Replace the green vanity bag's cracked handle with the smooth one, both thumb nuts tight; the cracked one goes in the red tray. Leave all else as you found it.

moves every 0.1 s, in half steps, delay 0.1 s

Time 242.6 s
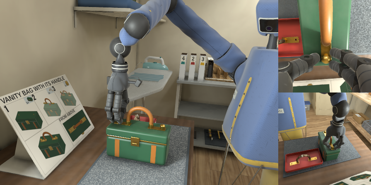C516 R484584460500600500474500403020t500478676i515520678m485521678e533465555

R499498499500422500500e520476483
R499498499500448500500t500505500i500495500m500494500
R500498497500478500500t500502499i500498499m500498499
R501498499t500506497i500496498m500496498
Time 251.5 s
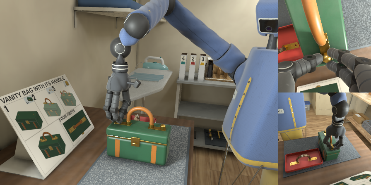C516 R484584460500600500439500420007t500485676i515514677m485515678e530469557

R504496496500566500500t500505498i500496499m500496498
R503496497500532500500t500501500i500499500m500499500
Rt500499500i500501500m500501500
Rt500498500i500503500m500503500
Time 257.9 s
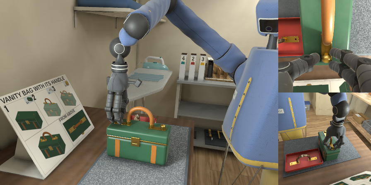C516 R484584460500600500476500403019t500479677i515520678m485520678e533465554

R499496499501436501500t500506500i500500499
R500498497501468501500t500501499i500499499
R501500499500490500500t500505498i500496499m500496498
R501500499t500509496i500492498m500493497
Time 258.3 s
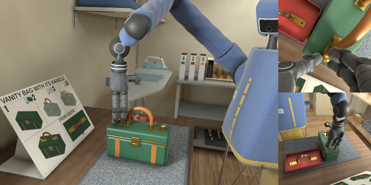C516 R483584460500600501523501403012t500483677i515517678m485517679e537461551

R501498499500512500500t500510496i500492498m500492497
R503498497500542500500m500493497
R504498499500570500500e477526517
R504498499500588500500t500510496i500493498m500492497
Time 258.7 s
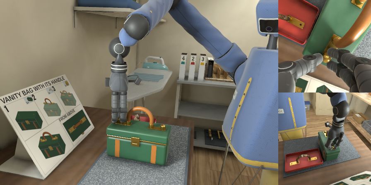C516 R483584460500600500510500400007t500485676i515514677m485515678e536462553

R506498497500596500500t500510496e473536516
R504498496500598500500i500493497
R504498496500596500500e476536510
R504498496500588500500
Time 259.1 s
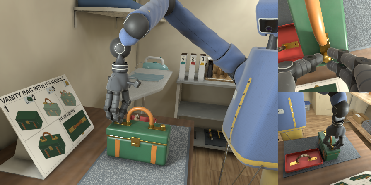C516 R484584460500600500442500419007t500485676i515514678m485515677e530469557

R504496496501572499500t500507497i500495498m500495498
R503496497501538499500t500502499i500498499m500498499
R501496499500510500500t500499500i500501500m500501500
Rt500498500i500502500m500502500
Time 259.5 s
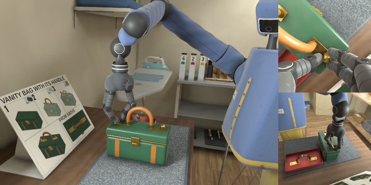C516 R484584459500600500409500458007t500485676i515514677m485515678e527475558

R501498499500492500500t500497500i500503500m500503500e503494497
R501498499500464500500t500496500i500503500m500503500e508484492
R503498500501436501500t500497500i500503500m500503500
R500498500500416500500m500501500
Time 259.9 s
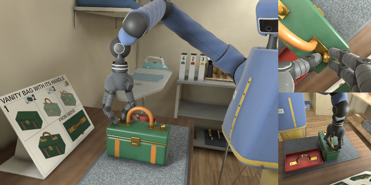C516 R484584460500600500415500447014t500482676i515518678m485518678e528473558

R499498501500406500500t500498500e520472489
R499498499499404501500i500501500
R500498497499404501500t500503500i500498500m500498500e523470483
R499498499500412500500i500496500m500496500
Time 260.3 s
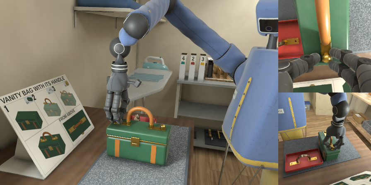C516 R484584460500600500468500405018t500479676i515519678m485520678e532466555

R499496499501424501500t500504500
R500498500499454501500t500504500i500496500m500496500
R501500499499484501500t500501500i500501500m500499500
Rt500504498i500498499m500497499
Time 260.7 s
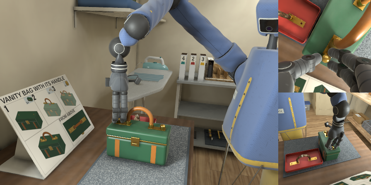C516 R483584460500600500522500403011t500483676i515516678m485516678e536461553

R503498497500504500500t500507497i500496498m500495498
R503498497500528500500e492510500
R504498499500560500500i500496499m500494498
R504498499501582499500t500507497e476530513
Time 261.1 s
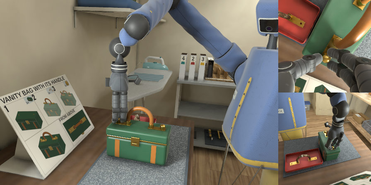C516 R483584460500600500515500401008t500484676i515514677m485516678e536462553

R504498499501594499500t500509497i500495499m500492498
R506498497500598500500t500510496i500494498m500491497e473536513
R504498496500598500500t500509496
R504498496501590499500t500510496i500494498m500491497
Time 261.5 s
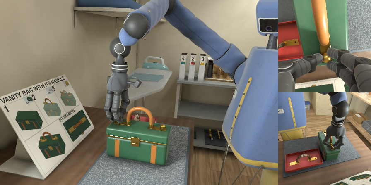C516 R484584460500600500448500415007t500485676i515514677m485515678e531468557

R504498496501580499500t500509497m500492497e482530504
R503498497500552500500t500504499i500497499m500496499
R503496497500520500500t500499500i500501500m500501500
Rt500498500i500502500m500502500
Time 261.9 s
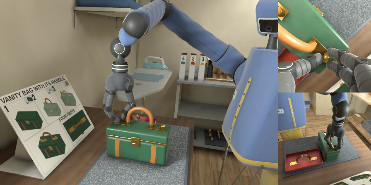C516 R484584459500600500410500457007t500485676i515514677m485515678e527474558

R501498499500496500500t500497500i500503500m500503500
R501498499500474500500t500497500i500503500m500503500
R500498500500446500500i500503500e511482492
R500498500501424501500
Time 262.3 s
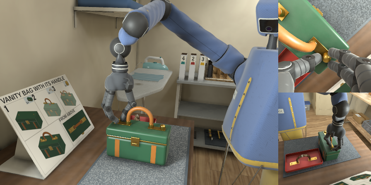C516 R484584460500600500413500451013t500482676i515517677m485518678e527474558

R501498499500410503500t500498500
R501498499499404501500t500498500i500501500e520472489
R499498501500402500500i500502501m500501500
R499496499500408500500t500504501i500497501m500495500e521472482
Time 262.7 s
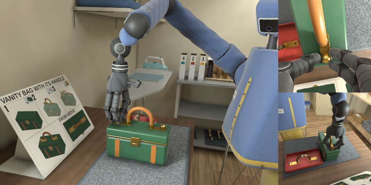C516 R484584460500600500461500408017t500480676i515519677m485520678e532467556

R499498499500418500500
R499498499500442500500t500505500i500495500m500495500
R500500497499474501500t500502499i500499499m500499499
R501500499t500506497i500497498m500496498
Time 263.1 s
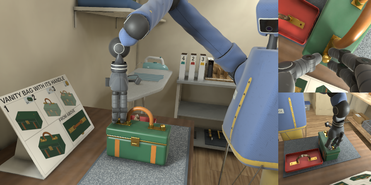C516 R483584460500600500521500402011t500483677i515516678m485516679e536462552

R501498499500500500500t500510495i500494497m500493497
R503498497500516500500t500507497i500496498m500495498e497504497
R504498499500548500500i500496499m500494498
R504496499500574500500
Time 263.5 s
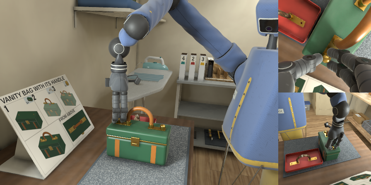C516 R483584460500600500519500402008t500484676i515514677m485516678e536462553

R504498499501590499500t500507498m500493498e475534511
R506498497501596499500t500509497i500495499m500492498
R504498496500598500500t500509496i500494498m500491497e475536511
R504498496500596500500
